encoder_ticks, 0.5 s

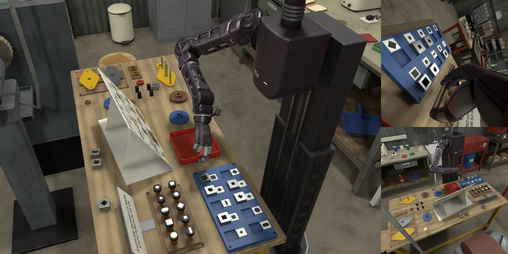R joints 50 45 -97 127 24 -43 2, 326 -9 928, 33 1 -94, 0 100 1, 45, tips 13 10 104, 20 68 106, 6 68 105, -9 34 55, -18 33 49. Torso joints 808. Base. Camera 666 850 1843, -25 -72 -65, -94 33 1
2614,2558,941,3493,2323,1556,2073,45,13,10,104,20,68,106,6,68,105,-9,34,55,-18,33,49,808,0,0,2048

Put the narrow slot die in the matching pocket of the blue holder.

2759,2834,807,3509,2551,1789,1817,45,12,11,104,20,68,106,6,68,105,-9,33,56,-18,34,49,808,0,0,2048
